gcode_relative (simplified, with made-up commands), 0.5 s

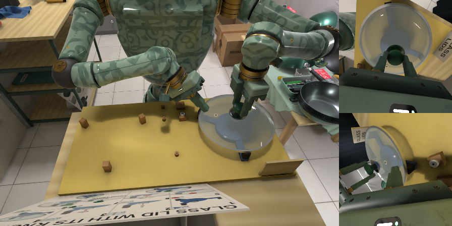R 410 149 87, 22 68 -70, -20 -67 -72, 0. L 439 250 124, 0 0 -100, 96 28 0, 41. Base. Camera 885 70 573, -67 -5 -74, -6 100 -2

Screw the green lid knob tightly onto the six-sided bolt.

T1 G91 G1 X-0.1 Y-0.2 Z1.0 A0.0 B0.0 C0.0 S0.4
T2 G91 G1 X0.4 Y1.2 Z0.6 A0.5 B-0.4 C23.5 S54.7
